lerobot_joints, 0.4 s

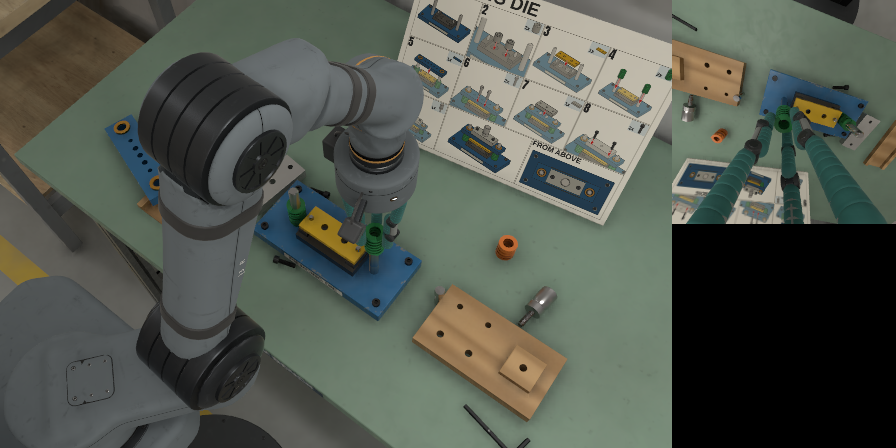R joints 39 -35 13 122 -14 53 -77, 470 -117 149, 0 0 -100, -86 51 0, 28. Torso joints 783. Camera 111 -365 970, 36 32 -88, 61 -79 -4
{"j1.pos": 38.7, "j2.pos": -35.1, "j3.pos": 12.7, "j4.pos": 121.9, "j5.pos": -14.2, "j6.pos": 52.9, "j7.pos": -77.0, "grip.pos": 22, "t1.pos": 783.5}

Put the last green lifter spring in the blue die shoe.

{"j1.pos": 38.8, "j2.pos": -35.2, "j3.pos": 14.5, "j4.pos": 123.5, "j5.pos": -13.1, "j6.pos": 48.8, "j7.pos": -75.8, "grip.pos": 0, "t1.pos": 783.5}
